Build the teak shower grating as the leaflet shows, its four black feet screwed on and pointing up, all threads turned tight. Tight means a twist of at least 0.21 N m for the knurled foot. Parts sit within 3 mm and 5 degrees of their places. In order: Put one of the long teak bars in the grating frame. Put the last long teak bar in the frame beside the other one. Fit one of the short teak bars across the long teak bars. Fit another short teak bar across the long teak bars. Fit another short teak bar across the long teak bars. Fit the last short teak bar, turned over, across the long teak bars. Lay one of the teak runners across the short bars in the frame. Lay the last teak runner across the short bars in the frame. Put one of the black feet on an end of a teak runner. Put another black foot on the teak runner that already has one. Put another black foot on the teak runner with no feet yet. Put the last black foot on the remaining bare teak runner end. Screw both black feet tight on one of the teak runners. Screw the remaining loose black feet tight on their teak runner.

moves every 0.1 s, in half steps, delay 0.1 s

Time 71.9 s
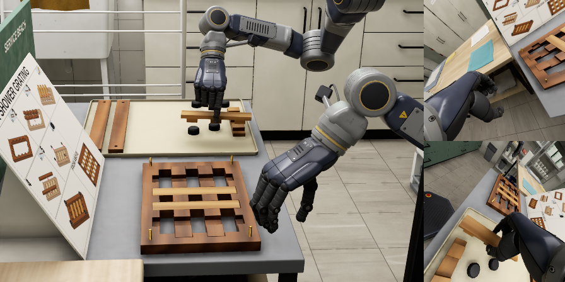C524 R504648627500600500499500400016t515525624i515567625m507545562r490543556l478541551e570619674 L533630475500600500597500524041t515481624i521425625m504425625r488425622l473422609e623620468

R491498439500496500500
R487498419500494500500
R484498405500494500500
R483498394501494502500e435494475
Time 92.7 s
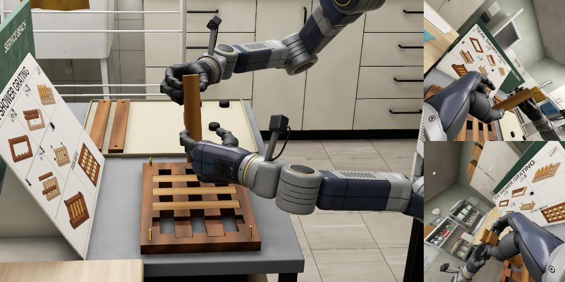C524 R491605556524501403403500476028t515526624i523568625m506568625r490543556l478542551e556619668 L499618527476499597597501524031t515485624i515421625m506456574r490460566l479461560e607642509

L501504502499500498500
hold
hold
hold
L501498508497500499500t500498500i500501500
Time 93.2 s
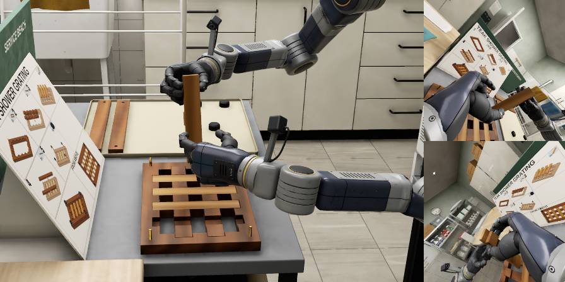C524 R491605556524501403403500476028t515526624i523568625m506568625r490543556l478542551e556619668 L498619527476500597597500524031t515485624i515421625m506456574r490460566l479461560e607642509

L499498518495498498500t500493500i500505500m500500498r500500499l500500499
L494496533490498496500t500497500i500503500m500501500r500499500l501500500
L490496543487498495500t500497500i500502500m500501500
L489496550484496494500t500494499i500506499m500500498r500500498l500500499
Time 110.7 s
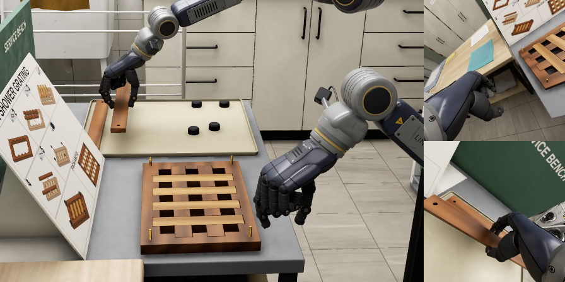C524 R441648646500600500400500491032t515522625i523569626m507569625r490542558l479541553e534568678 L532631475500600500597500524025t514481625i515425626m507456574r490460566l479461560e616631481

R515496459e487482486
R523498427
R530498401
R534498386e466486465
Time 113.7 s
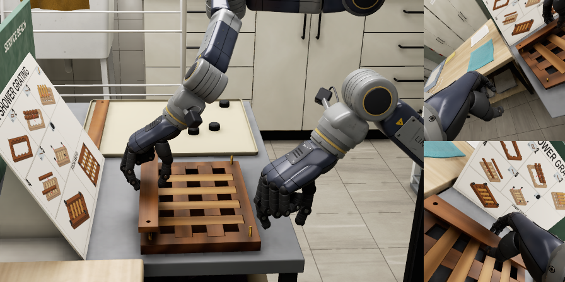C524 R471650541500600500400500490032t515522625i523569626m507569625r490542558l479541553e508573618 L532631474500600500597500524025t514481625i515425626m507456574r490460566l479461560e615631480

hold
R503500503
R506504504
R507506506
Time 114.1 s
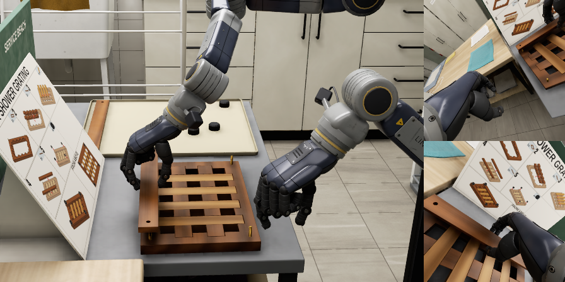C524 R471651541499600501400499490032t515522625i523569626m507569625r490542558l479541553e508573618 L532631474500600500597500524025t514481625i515425626m507456574r490460566l479461560e615631480

R504506505
R501504502
R499502503
R498500501
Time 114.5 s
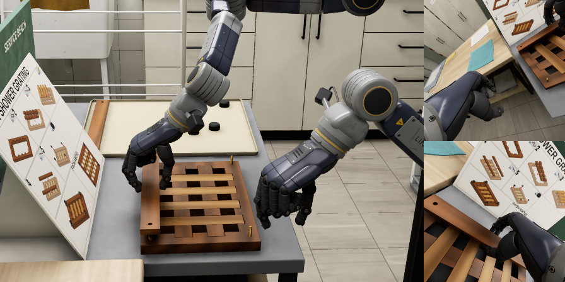C524 R471652541500600501400500490032t515522625i523569626m507569625r490542558l479541553e508574618 L532631474500600500597500524025t514481625i515425626m507456574r490460566l479461560e615631480

R496500502
R501500502
hold
R503498503
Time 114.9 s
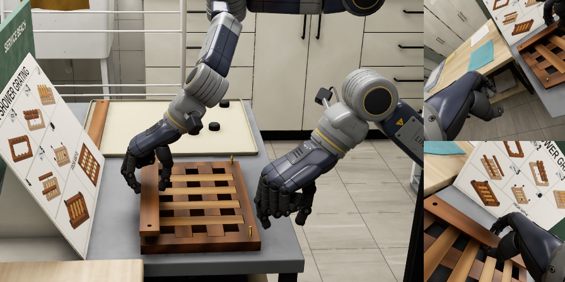C524 R471653541500600501400500490032t515522625i523569626m507569625r490542558l479541553e508574617 L532631474500600500597500524025t514481625i515425626m507456574r490460566l479461560e615631480

R505500502
hold
R501502502
hold
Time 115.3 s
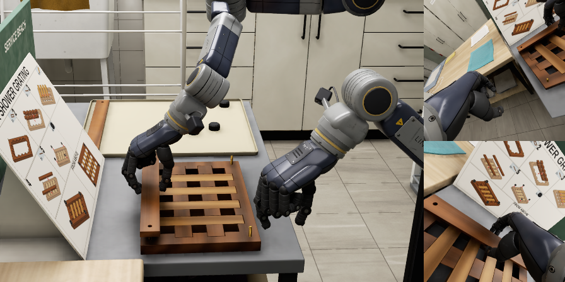C524 R471653541499600501400500490032t515522625i523569626m507569625r490542558l479541553e508575617 L532631474500600500597500524025t514481625i515425626m507456574r490460566l479461560e615631480

hold
hold
R503502503t502508499i500496499m499497499
R503508503
R501512502
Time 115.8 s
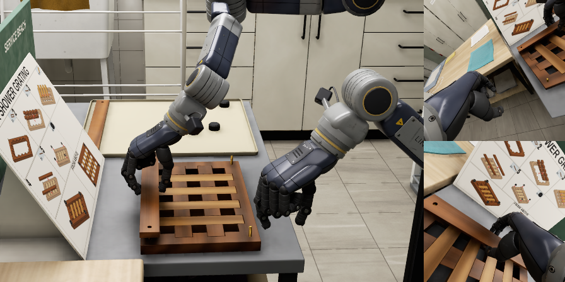C524 R471654541499600501400499490032t516522625i524569626m506569625r490542558l479541553e508575617 L532631474500600500597500524025t514481625i515425626m507456574r490460566l479461560e615631480

R501510502
R503510501
R503510501t501506499i500497499m500498499
Rt500502500i500499500m500499500
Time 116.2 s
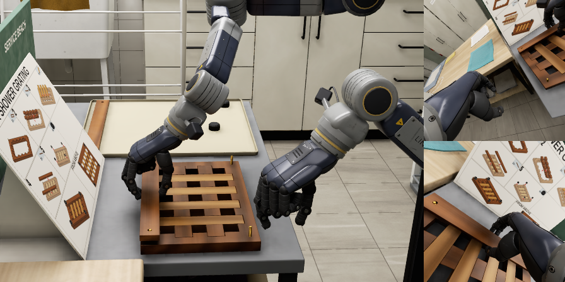C524 R471657541500600501400500490032t516522625i524569626m506569625r490542558l479541553e509577617 L532631474500600500597500524025t514481625i515425626m507456574r490460566l479461560e615631480

R502500504t500499500i500501500m500501500
Rt500498500i500502500m500502500
Rt500497500i500503500m500504500
Rt500496500i500504500m500504500
Ri500506500m500505500r500499503l500499502
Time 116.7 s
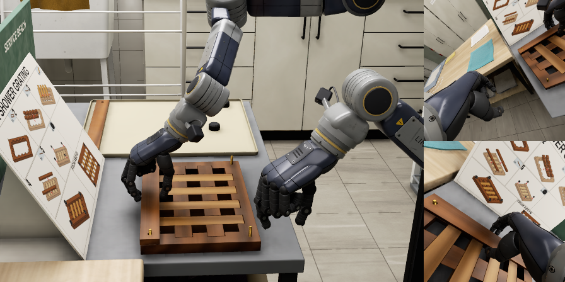C524 R471657541499600501400500490038t516519625i524572626m506573626r490542558l479541553e509577617 L532631474500600500597500524025t514481625i515425626m507456574r490460566l479461560e615631480

Ri500504500r500498503
Rt500500499r500498504l501498503
Rr500499503l501498503
hold
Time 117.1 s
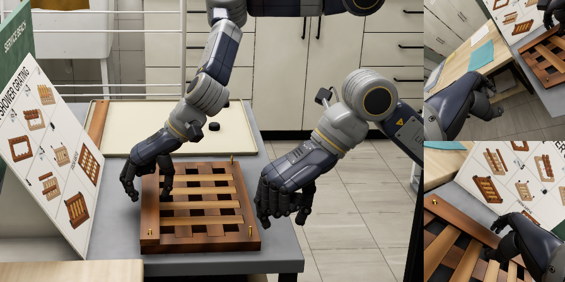C524 R471657541499600501400500490045t516517624i524576626m506577626r490539562l479539556e509577617 L532631474500600500597500524025t514481625i515425626m507456574r490460566l479461560e615631480

R501490502r500500502l500500502e499490498
R501482502e499484503
R499466509r500500502e498480510
R495456519r500501501l500500501e497472523
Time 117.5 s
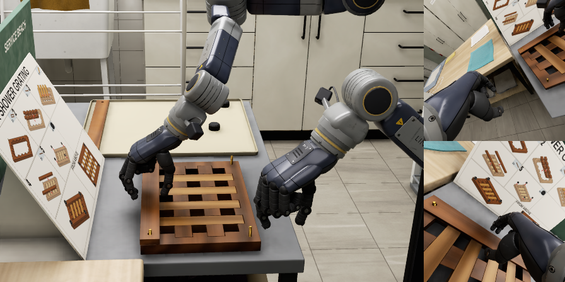C524 R471655542499600501400499490044t516517624i524576626m506577626r490539564l479539558e508574618 L532631474500600500597500524025t514481625i515425626m507456574r490460566l479461560e615631480

R488458544r500501501
R480468571
R473480594e506480586
R470492608e514484594
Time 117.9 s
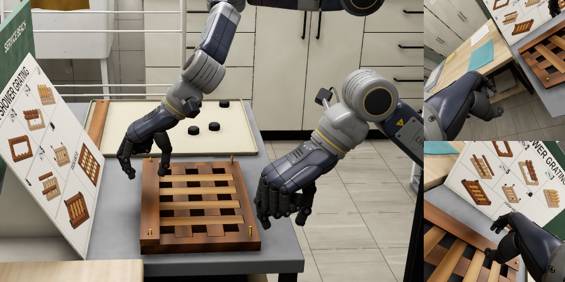C524 R468647553499600501400499490044t516517624i524576626m506577626r490540566l479538559e509569632 L532631474500600500597500524025t514481625i515425626m507456574r490460566l479461560e615631480

R468498615e520486594
R468500615e526490587
R468500615e531488584
R468500614e535486578
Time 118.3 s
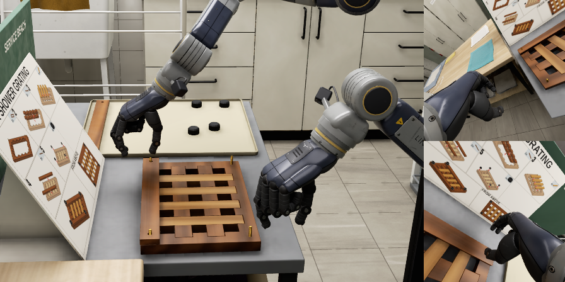C524 R460647578499600501400499490044t516517624i524576626m506577626r490540566l479538559e514566652 L532631474500600500597500524025t514481625i515425626m507456574r490460566l479461560e615631480

R460498610e534490566 Le499498498
R455498608e532494556
R449498604500502500500e526496541
R445500601e522502532
